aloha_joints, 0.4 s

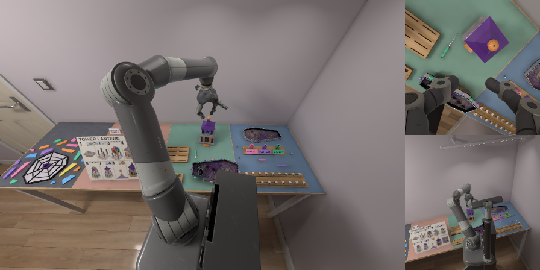R joints 44 36 -64 92 8 84 -2, 65 -567 324, -4 -4 -100, -70 -71 5, 41, tips 0 -33 175, 30 124 157, 0 31 178, -30 123 159. Torso joints 813. Base. Head -78 48. Camera -43 79 859, 14 -65 -74, -98 -21 0
[0.772, 0.626, -1.110, 1.598, 0.133, 1.465, -0.043, 0.27, 0.000, -0.033, 0.175, 0.030, 0.124, 0.157, 0.000, 0.031, 0.178, -0.030, 0.123, 0.159, 0.813, 0.000, 0.000, 0.000, -1.360, 0.838]

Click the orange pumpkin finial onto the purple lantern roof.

done
